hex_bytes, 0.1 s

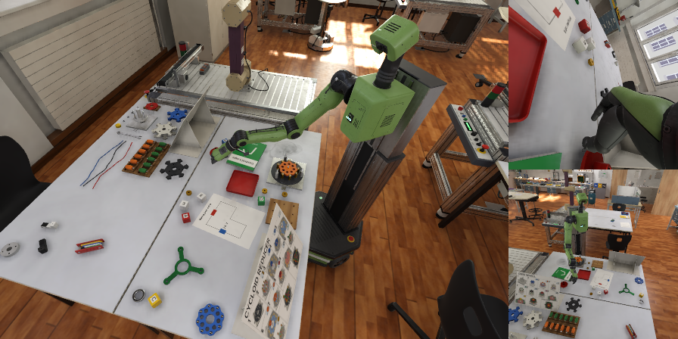R -176 1018 987, -31 86 40, -79 0 -61, 21, tips 15 21 124, 15 72 125, 6 43 74, -10 40 67. Base. Camera 1789, 2 74 67, 100 -3 0

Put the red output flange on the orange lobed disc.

7AA7E47F985E8618A1C79800800800800800800800800800800800800800800800
